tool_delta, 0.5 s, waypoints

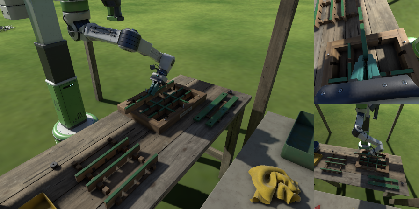R -48 611 1113, -47 71 -53, -75 0 66, 12. Base. Camera 748, -1 53 85, 100 2 0

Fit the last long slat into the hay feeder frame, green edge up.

R418559444500499501488 B500500500
